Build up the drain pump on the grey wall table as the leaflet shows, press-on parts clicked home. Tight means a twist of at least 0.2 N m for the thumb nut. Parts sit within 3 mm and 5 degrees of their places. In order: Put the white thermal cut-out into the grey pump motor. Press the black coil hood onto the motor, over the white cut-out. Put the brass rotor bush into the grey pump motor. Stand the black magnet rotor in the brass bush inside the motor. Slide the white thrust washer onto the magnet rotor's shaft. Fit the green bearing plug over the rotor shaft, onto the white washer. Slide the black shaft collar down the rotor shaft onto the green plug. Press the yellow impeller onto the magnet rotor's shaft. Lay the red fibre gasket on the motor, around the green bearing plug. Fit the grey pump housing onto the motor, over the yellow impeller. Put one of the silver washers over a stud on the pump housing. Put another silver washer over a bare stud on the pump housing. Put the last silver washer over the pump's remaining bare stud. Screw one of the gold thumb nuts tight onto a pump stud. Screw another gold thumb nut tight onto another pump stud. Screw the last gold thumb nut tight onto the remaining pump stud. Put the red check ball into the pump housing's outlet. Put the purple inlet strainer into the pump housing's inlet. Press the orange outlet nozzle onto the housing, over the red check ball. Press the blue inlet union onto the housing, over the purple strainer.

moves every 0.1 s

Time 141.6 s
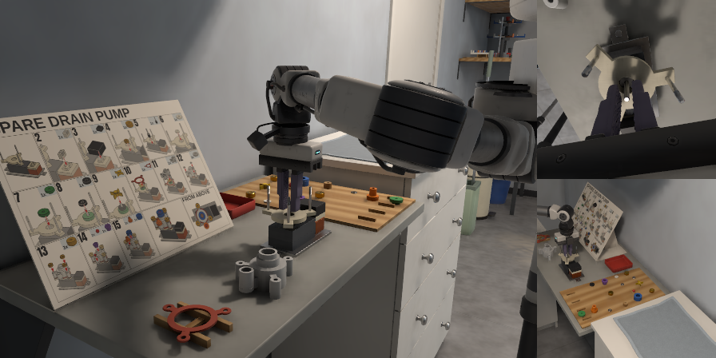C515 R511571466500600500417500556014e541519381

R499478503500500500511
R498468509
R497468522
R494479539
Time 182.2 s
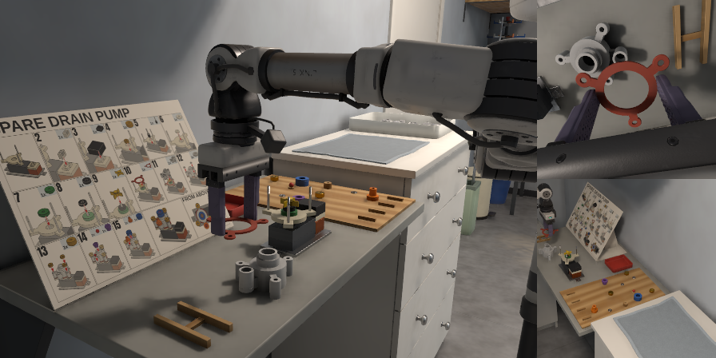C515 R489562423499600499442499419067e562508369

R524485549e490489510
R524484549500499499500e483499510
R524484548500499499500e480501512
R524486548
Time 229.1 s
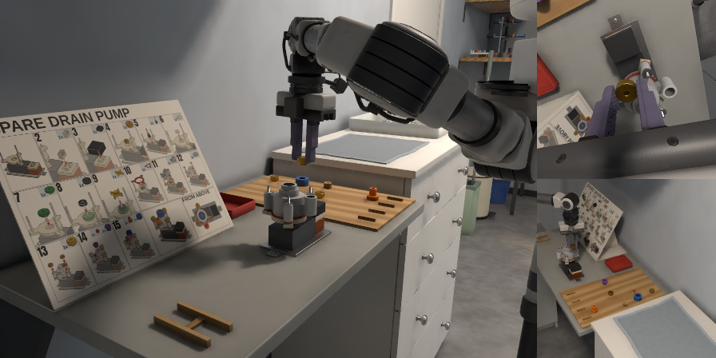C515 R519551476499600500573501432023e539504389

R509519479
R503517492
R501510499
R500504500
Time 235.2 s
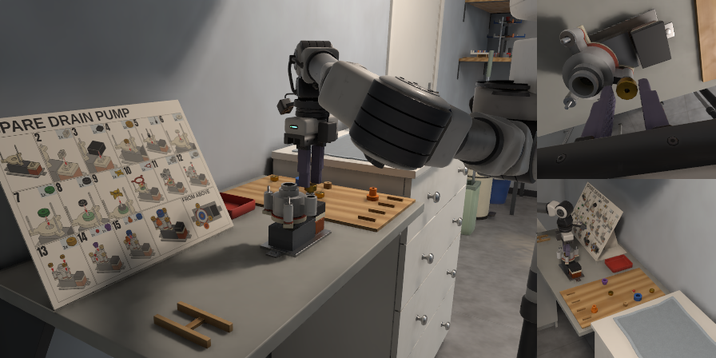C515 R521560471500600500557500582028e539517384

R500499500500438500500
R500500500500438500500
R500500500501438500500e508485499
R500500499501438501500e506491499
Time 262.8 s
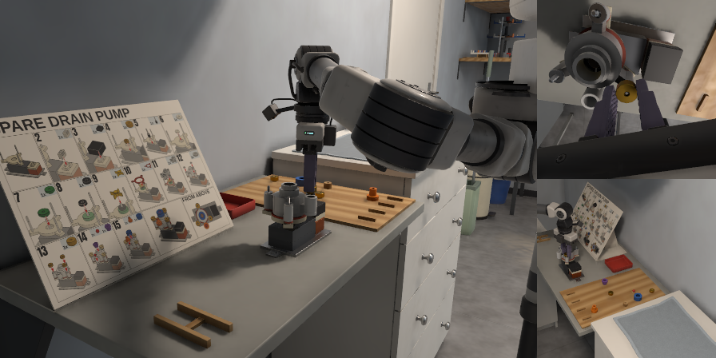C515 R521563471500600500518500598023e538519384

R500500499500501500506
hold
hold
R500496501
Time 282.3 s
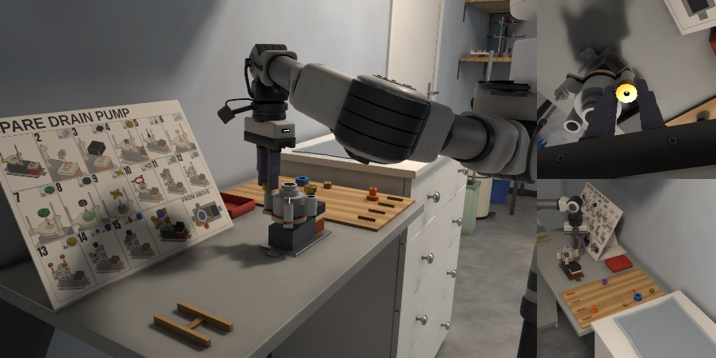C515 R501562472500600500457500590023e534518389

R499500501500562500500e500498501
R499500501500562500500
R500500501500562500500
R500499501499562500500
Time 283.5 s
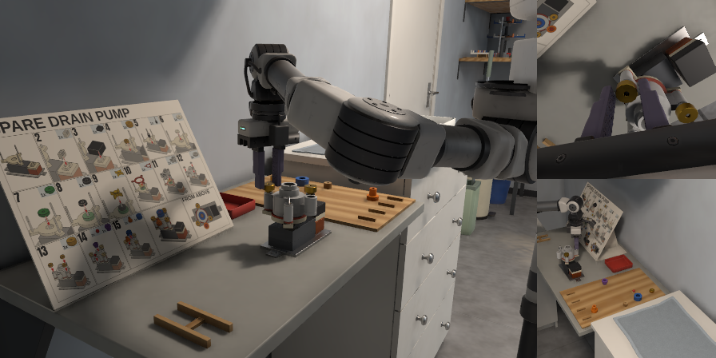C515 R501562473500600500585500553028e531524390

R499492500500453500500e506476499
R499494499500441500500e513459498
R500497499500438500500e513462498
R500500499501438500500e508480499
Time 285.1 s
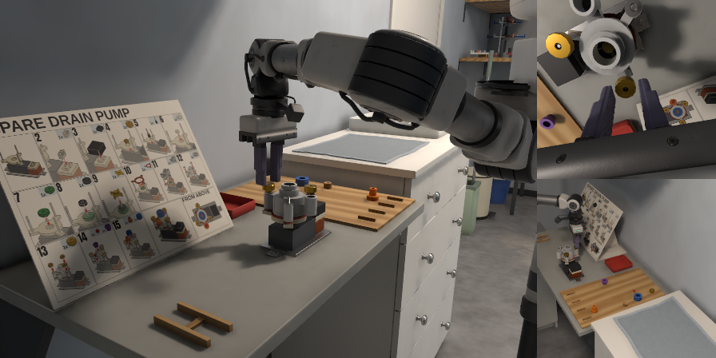C515 R501560472500600499438499422028e538506390

R500500500501438500500e500500500
R500500501500438501500e500500500
R500500501500438501500e500501500
R500500501500438500500e500501499
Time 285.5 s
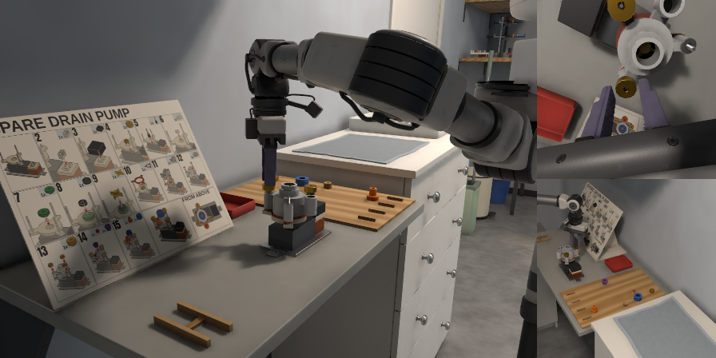C515 R501560472500600499522499402028e538506390

R500500500501438500500e500501499
R500500500500438500500e500499500
R500500500500438500500e500500500
R499504500500438500500
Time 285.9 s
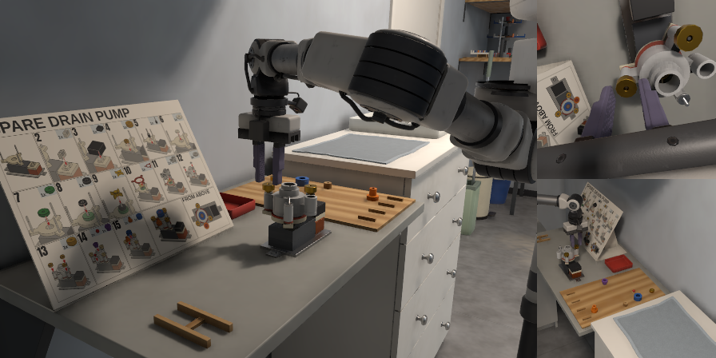C515 R501560472500600500590500456028e538506390

R500508500500442500500e505488501
R500506499500463500500
R500502500500486500500
hold
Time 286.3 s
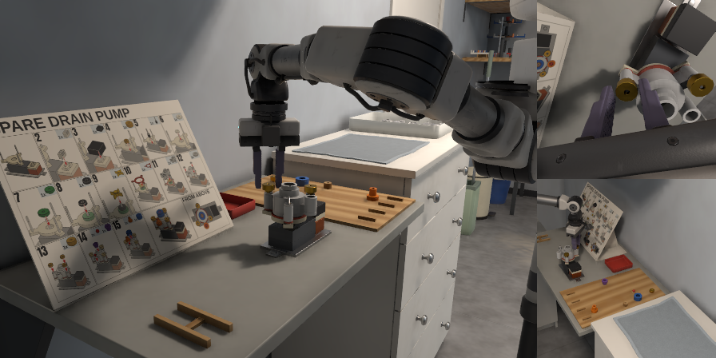C515 R501562472500600500599500510028e539502390

R500500500500500500500
R500500500500500500486
hold
hold
hold
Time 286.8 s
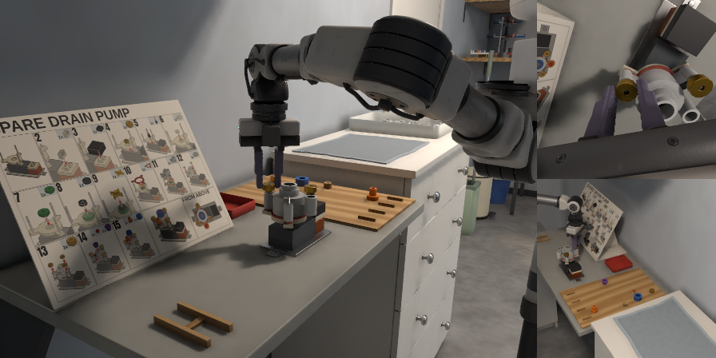C515 R501562472500600500599500510024e539502390

hold
hold
R500500500500504500500
R499500500500525500500
R499500500500548500500
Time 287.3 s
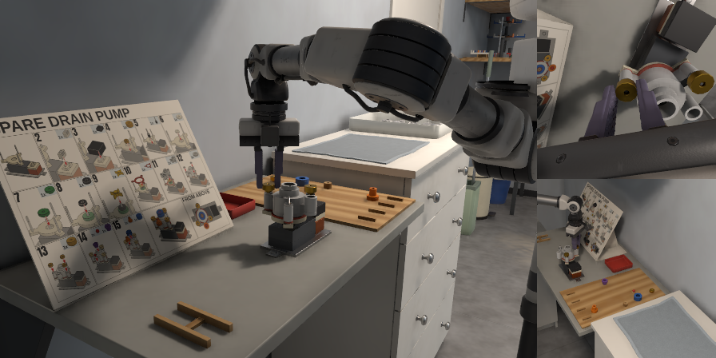C515 R501562472500600500600500497023e538504390

R499500500500559500500
R499500500500562500500e491525498
R499500500500562500500
R499500500500562500500
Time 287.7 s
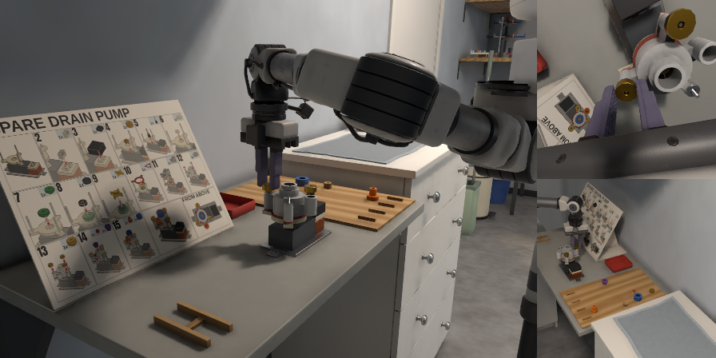C515 R501562472500600499562499421023e535513389

R499500501500562500500
R498500501500563500500
R499500501500563500500e498504501
R499500501500562500500
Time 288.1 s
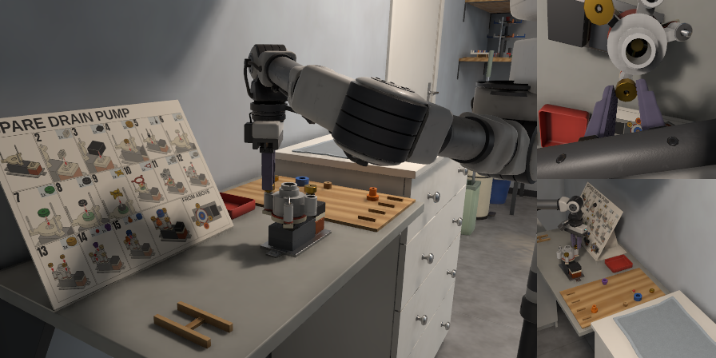C515 R501562472501600499477500403023e533518389

R499500501500562500500e500499500
R499500501500563500500e501496500
R499500501500563500500
R499500501500562500500e501497500
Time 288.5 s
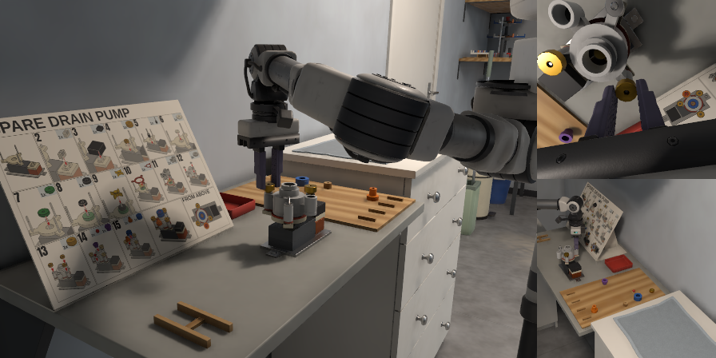C515 R501562472500600499410500457023e533518390

R499500501500562500500
R499500501500562500500e498505501
R499500501500563500500e501498499
R499500501500563500500
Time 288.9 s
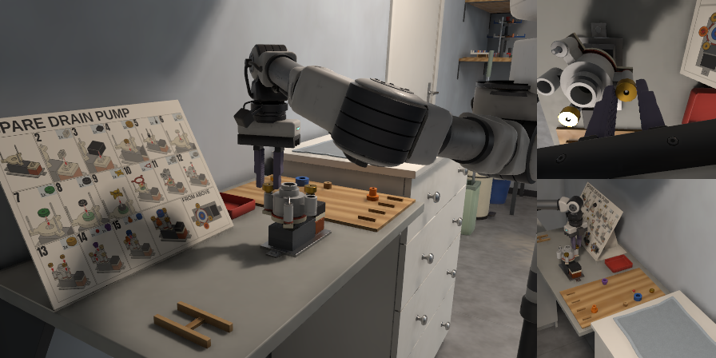C515 R501562472500600499406500533023e533518390

R500500501500562500500e500500500
R500500501500562500500e501497500
R500500501500562500500
R500500500500563500500e500501500
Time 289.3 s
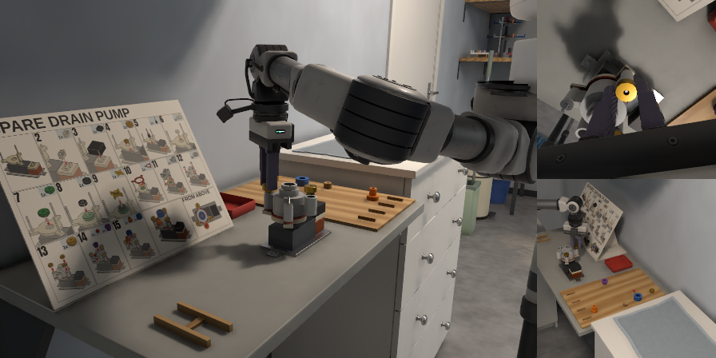C515 R501562472500600500467500594023e533519389

R499500500500563500500e501497500
R499500500499562500500
R499499500499562500500
R499499500500558500510
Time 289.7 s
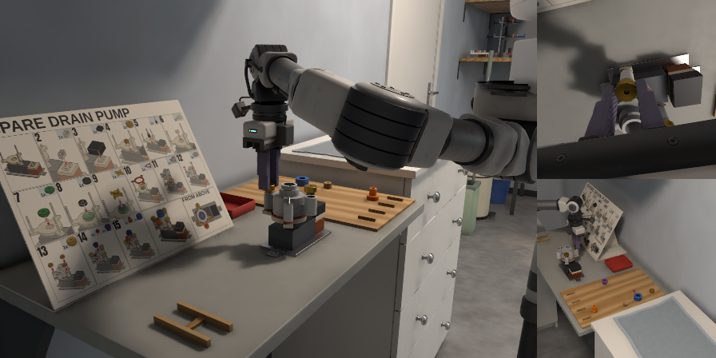C515 R501562472500600500563500578023e533521389

R499499500500537500505
R499499500500514501500
hold
R500499500500496500500
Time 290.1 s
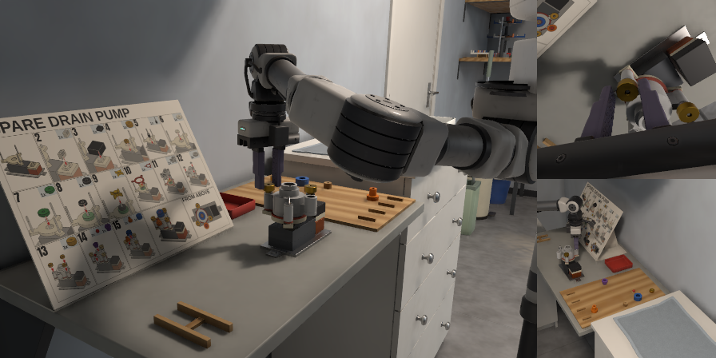C515 R501562472500600500585500553028e532524389

R501496500500475500500
R501493501500452500500
R500494500500440500500
R500498500500438500500
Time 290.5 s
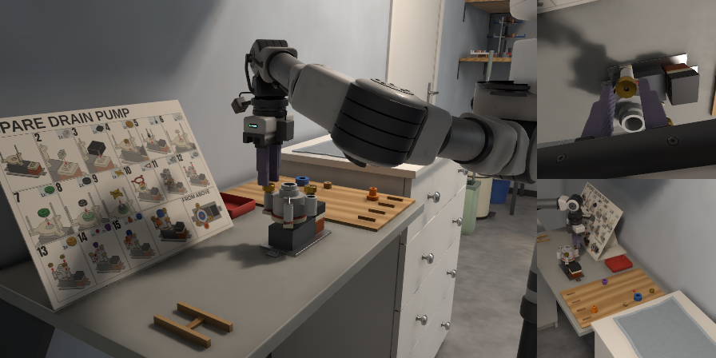C515 R501560472500600500542500591028e533518390

R500500500501438500500
R500500501501438500500e508477500
R500500500500438500500
R500500500500438500500
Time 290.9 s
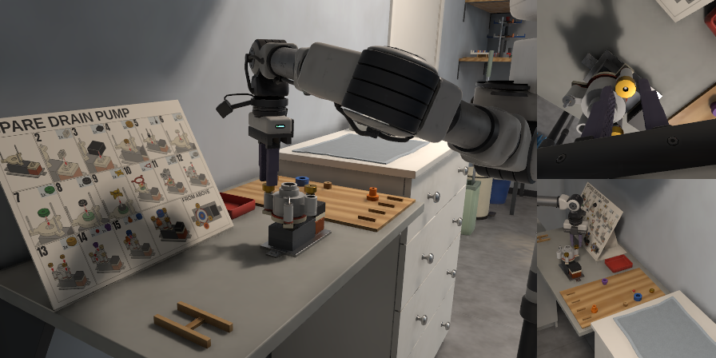C515 R501560473500600499456500590028e536509390

R500500500501438500500e503492501
R500500500501438500500e501497501
R499500500500439500500e500499500
R499500500500438501500e500499500
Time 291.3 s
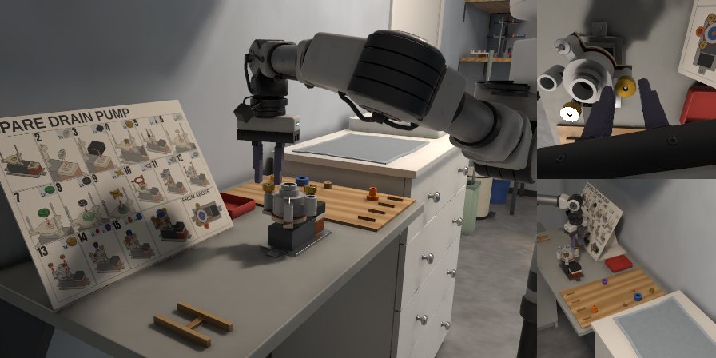C515 R501560473500600500405500532028e537506390

R500500500500438501500e500501500
R500500500501438500500e501501499
R500500500501438500500e500500500
R500500500500438500500e500500499
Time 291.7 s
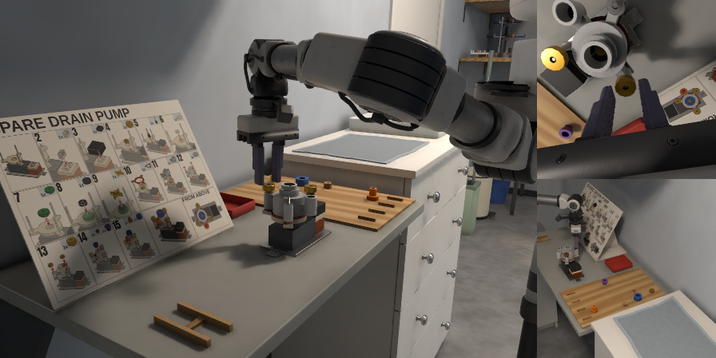C515 R501560473500600500422500437028e537506390

R501500500500438500500e500501499
R500500500500438500500e500501500
R500500499500438500500e500501500
R500500500500438500500e500501499
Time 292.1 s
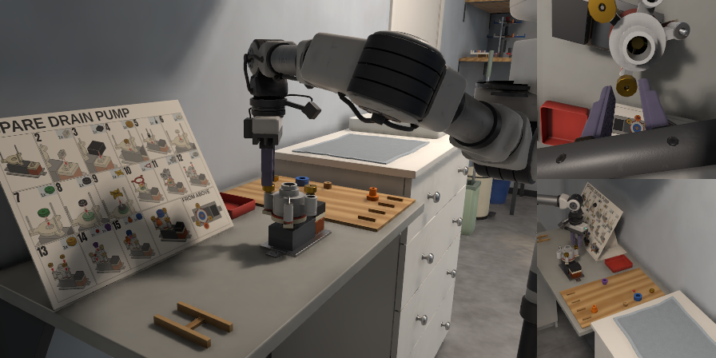C515 R501560472501600500501500400028e537506390

R500500500500438501500e502495500
R500500500500438501500e500499500
R500500500500438500500e501498500
R500501500501438500500e499503500
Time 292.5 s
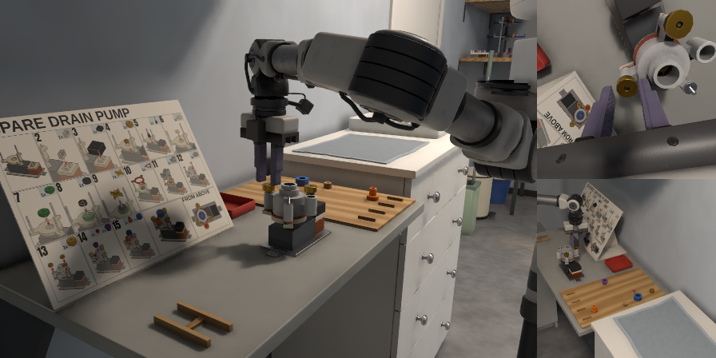C515 R501560473500600500579500438028e538506390

R500504500500438500500
R501508500500442500500e504490501
R500506500500463500500
R500502500500486500500
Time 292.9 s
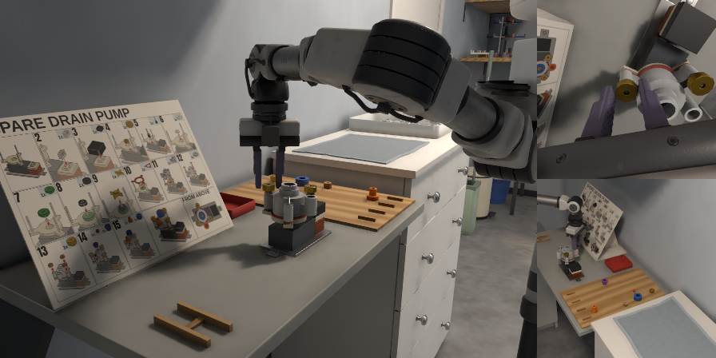C515 R501562473500600500600500509028e539503390

hold
R500500500
R500500500500500500486
hold
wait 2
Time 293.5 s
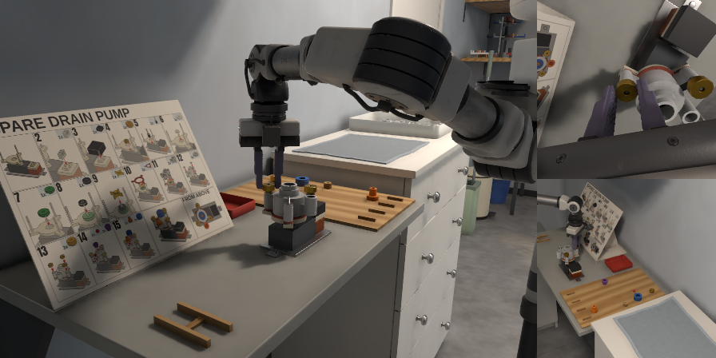C515 R501562472500600500599500511024e539503390

hold
hold
R500500500500504500500
R500500500500525500500
R500500500500548500500
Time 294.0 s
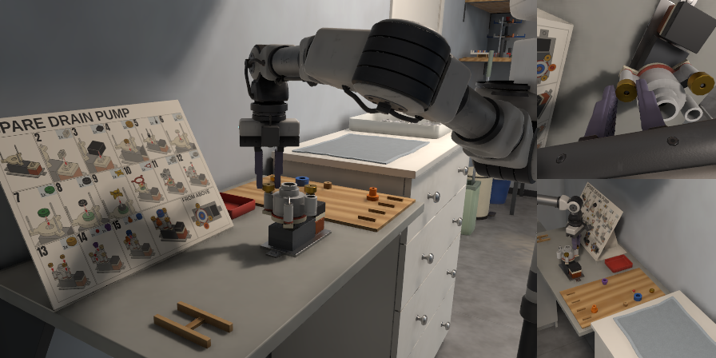C515 R501562472500600500600500497023e538504390

R500500500500560500500
R500500500500562500500e491524499
R500500500500562500500
R500500500500562500500
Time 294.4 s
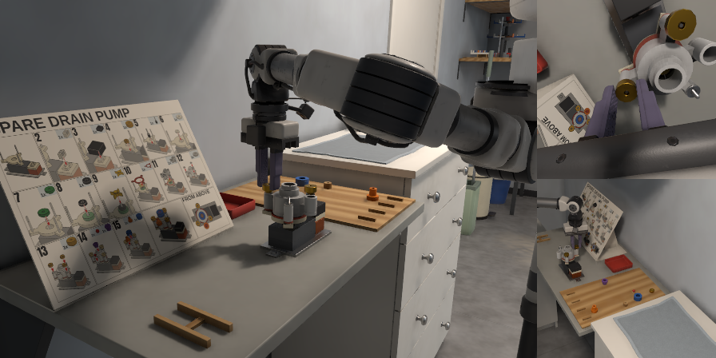C515 R501562472500600500562500421023e535513389

R500500500500562500500
R500499500499562500500
R500500500499562500500e499501501
R500500500499562499500
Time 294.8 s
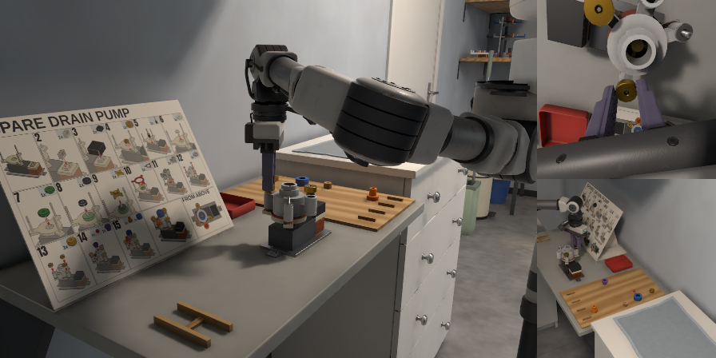C515 R501563472500600500477500403023e534518389

R500500499499562499500e501496500
R500500499499562500500e501497500
R500500499500562500500
R499500499500562500500e500501500
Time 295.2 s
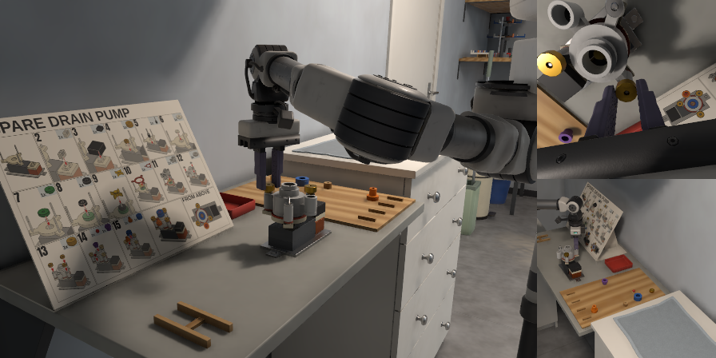C515 R501563472500600500410500457023e533519389

R499500499499562500500
R499500500499562500500e499500501
R499500500499562500500e501495500
R499500500500562500500
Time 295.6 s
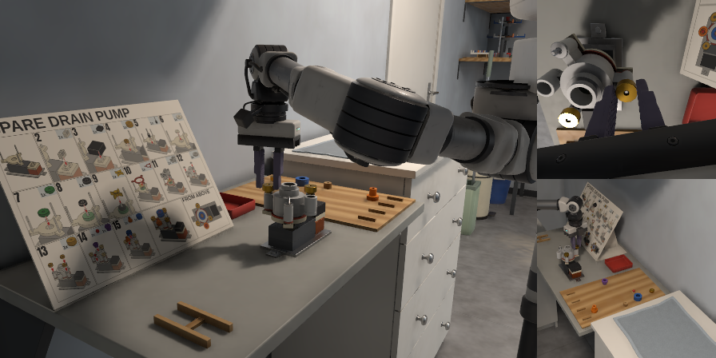C515 R501563472500600500410500544023e534518389

R499500500500562500500e500501500
R499500500499562500500e501496500
R499500500499562500500
R499500500499563500500e500499500
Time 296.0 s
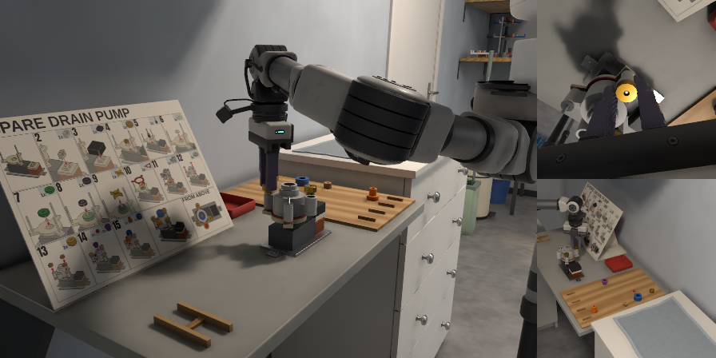C515 R501563472500600500478500597023e533519389

R499500500500563500500e501497500
R499500500500562500500
R500500500500562500500
R500499500500559500510
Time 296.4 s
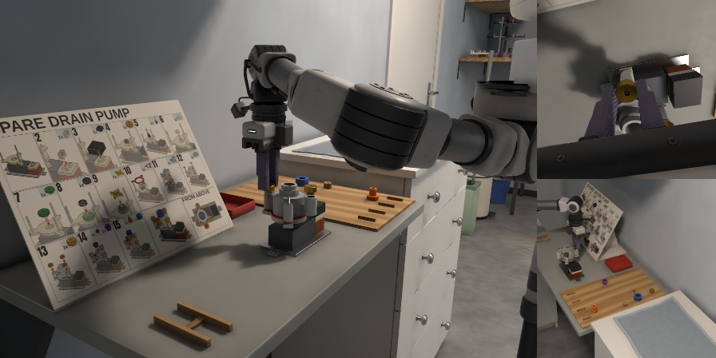C515 R501563472500600500562500578023e533521389

R500499500500538501505
hold
R500500500500502500500
R500500500500496500500
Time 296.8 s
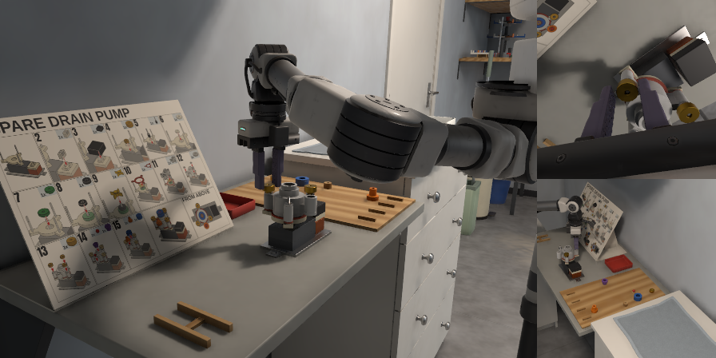C515 R501562472500600500585500553028e532524390

R500496500500475500500
R500492500500452500500
R500494499500441500500
R500498499500439500500
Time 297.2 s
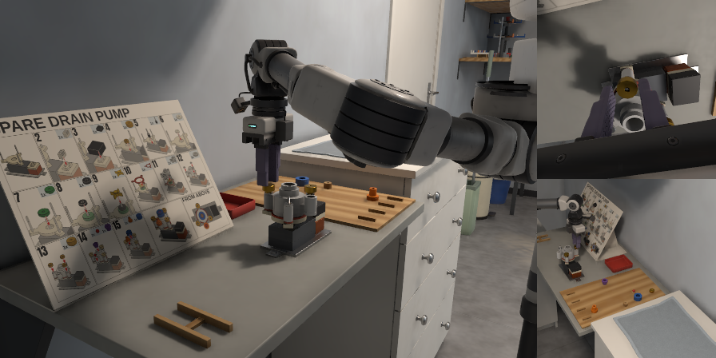C515 R501560472500600500543501590028e533518390

R500500500501438500500
R500500500501438500500
R501500500501438500500
R500500500500438500500e509475501
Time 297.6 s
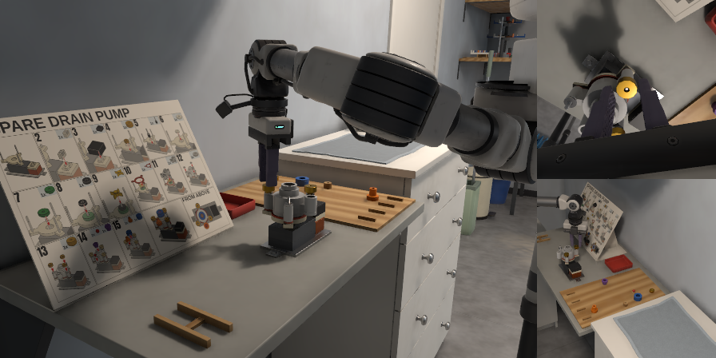C515 R501560472500600500457500590028e536511389

R500500500500438500500e506483501
R500500500500438500500e502494500
R501500500501438500500e500502499
R500500500501438500500e500501500
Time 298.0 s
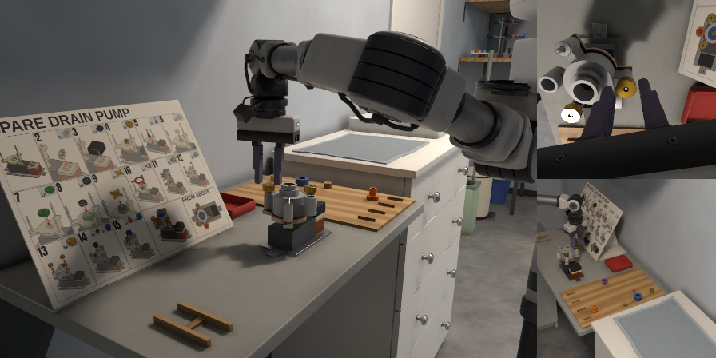C515 R501560472500600499406500533028e537506390

R500500500500438501500e502495500
R500500500500438501500e500500500
R501500500500438500500e501498500
R500500500501438500500e499503500
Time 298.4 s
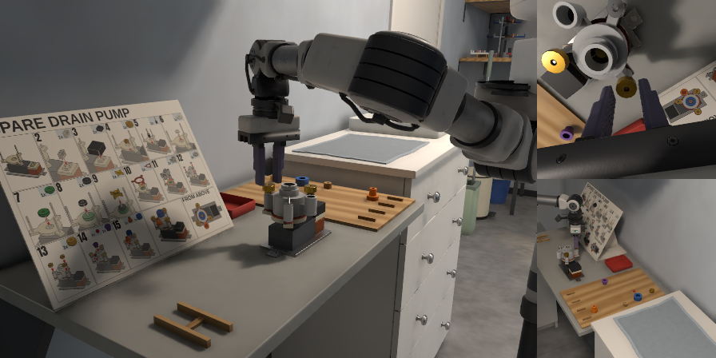C515 R501560472500600499422500438028e538506390

R499500500500438500500e501498500
R500501501500438500500e499503499
R500500500500438501500e501498500
R500500500500438501500e499503499
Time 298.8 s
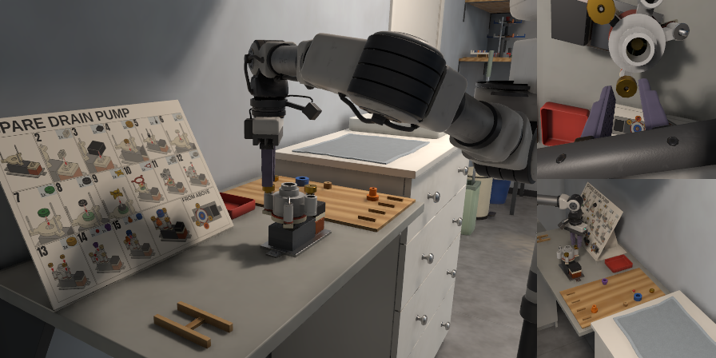C515 R501560472500600500500500400028e538506390

R500500500500438500500e500499500
R500500501501438500500e499503500
R500500500500438500500
R500501500500438500500e500501499
